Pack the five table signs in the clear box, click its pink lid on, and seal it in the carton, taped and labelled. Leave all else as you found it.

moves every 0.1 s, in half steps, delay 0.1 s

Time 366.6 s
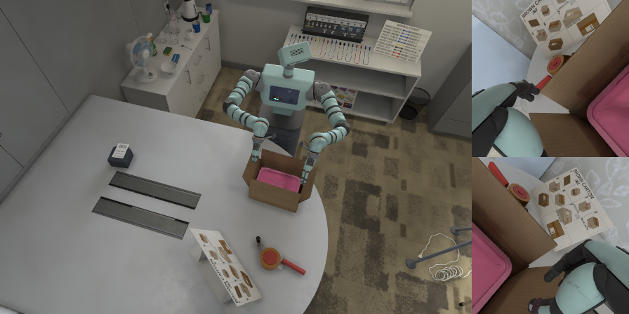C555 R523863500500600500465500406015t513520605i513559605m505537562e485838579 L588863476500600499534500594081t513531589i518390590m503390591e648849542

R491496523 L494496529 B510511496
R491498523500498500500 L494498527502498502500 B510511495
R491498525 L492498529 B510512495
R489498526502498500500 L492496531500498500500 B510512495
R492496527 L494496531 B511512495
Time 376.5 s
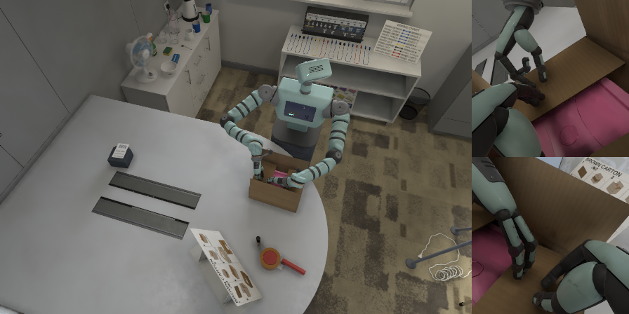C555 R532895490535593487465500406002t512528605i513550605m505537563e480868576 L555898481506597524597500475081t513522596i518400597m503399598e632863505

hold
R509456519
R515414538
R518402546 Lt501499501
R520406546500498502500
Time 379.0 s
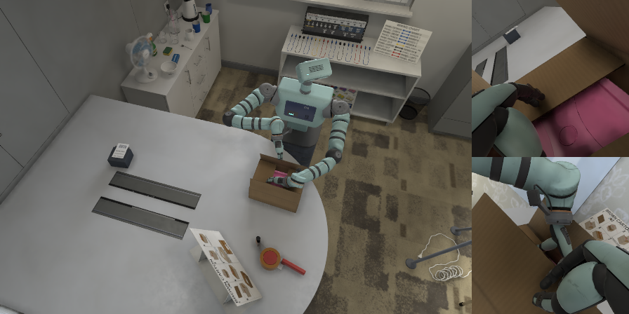C555 R560875510519597486488488401001t512528605i514547604m505537563e485850566 L555898481506597524597500475081t512522597i518400597m503399599e632863505

R490536473504498499500i499507502
R493546475i498507501 Lm500502501
R493552479504500499500m500499499
R494556483506500499500i498508502
R497554492i498509503 Lt501499500
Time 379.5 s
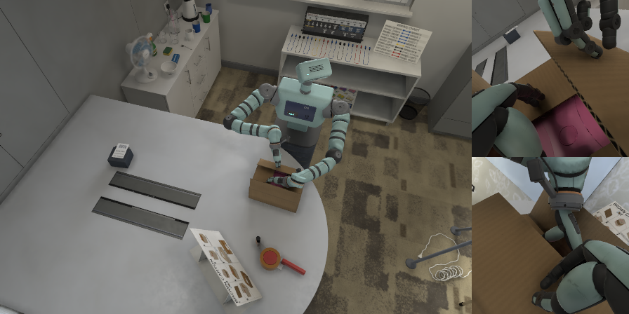C555 R557887503520597490489492401001t513529605i513548605m505536562e486860566 L555898481506597524597500475081t512522597i518400597m503399598e632863505

R500544500502500500500 L502494502
R502526502i499506501 L502454502m500501501
Ri499504500 L504412499502498500500
Rt499500500i500497499 L506406497502494498500
Ri501495499 L507418493502488498500t500501500m500499500
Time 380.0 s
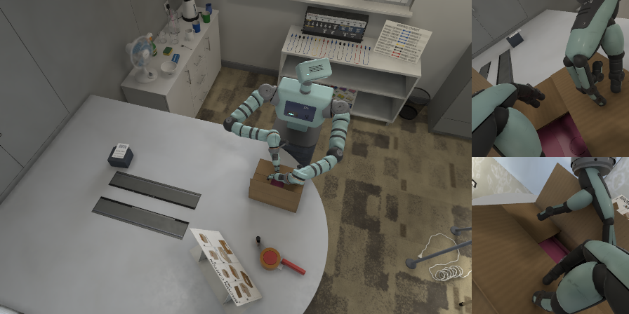C555 R557893503520598491489493401004t513529604i512555606m505536562e486863567 L555885481506597525597500476081t513521597i518400597m504401599e633858504

L511440488504480497500
L512460484503472495500
Rt499498501 L513472480501468494500
L515480478501466494500
L515482478503464495500
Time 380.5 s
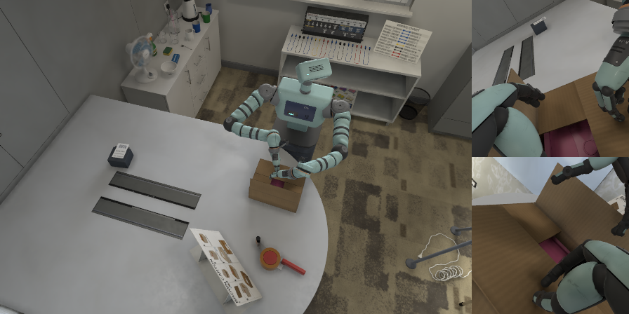C555 R557893503520598491489493401001t513529604i513551606m505536562e486863567 L558872476504596528600495504081t513522597i518400597m504400599e638849502

L513482480503464495500
L513482480503464494500
Rt499498501 L515482478501464494500e522476497
L515482480501464494500e522470497
Rt499497501 L515482480503464494500e516476500
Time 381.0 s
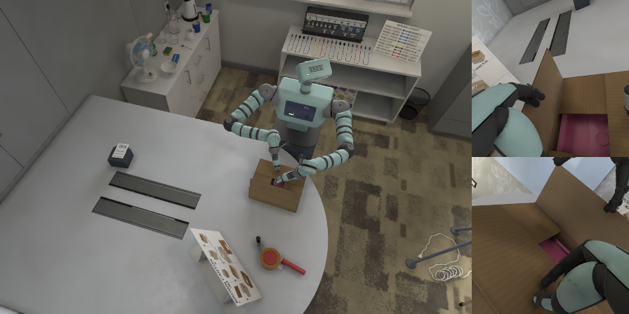C555 R557893503520598491489493401001t513529605i513551606m505536562e486863567 L562868470499595531592489538081t513522597i518400597m504400599e645843501

L513482480503464494500m500499499
L513482478501464494500
L513480478501464494500m499498499
Rt499496500 L515484480501464494500
L514488482501468494500
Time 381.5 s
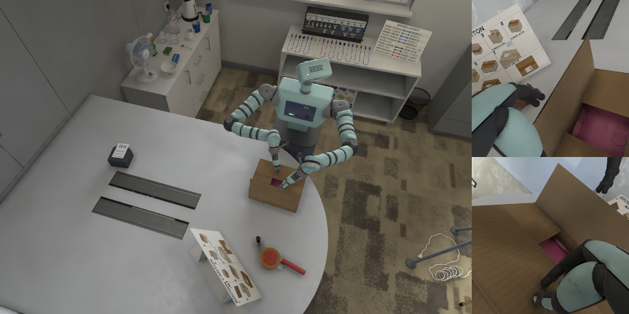C555 R557893503520598491489493401001t513529605i513551606m505536562e486863567 L566863465493594532572483567081t513522597i518400597m504399598e648837501

L512498484501472494500
L509518495501482496500
L507536507500492498500
Rt499497501 L507532519
L512522529
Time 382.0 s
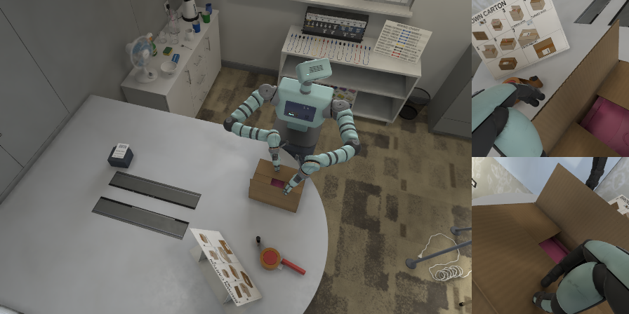C555 R557893503520598491489493401002t513529604i513551606m505536562e486863567 L568869464491595531561480577081t513522597i518400597m503399598e651838501

L513514535498500502500
L513512537497498505500
L513516537i500502501
L513520537496500503500m500501500
L513524535496500503500i500505503m500502501
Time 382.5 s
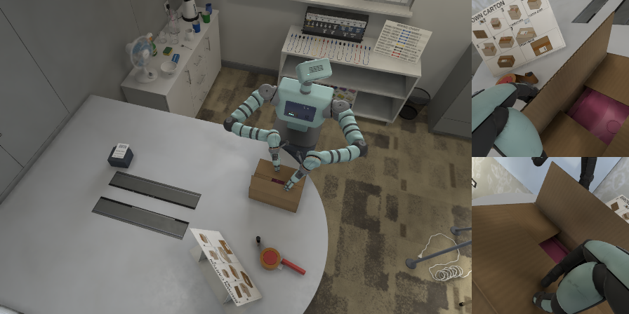C555 R557893503520598491489493401002t513529604i513551606m505536562e486863567 L571874473487595527560486578081t513522597i518396595m503397597e661840501

L513532535496498503500i500506503
Rt499497502 L511540533496498503500i500507504m500504502
L510546531496498503500i500507503m500505502
L507554525495498505500i500507503
L504562518495498505500i499506503m500505502
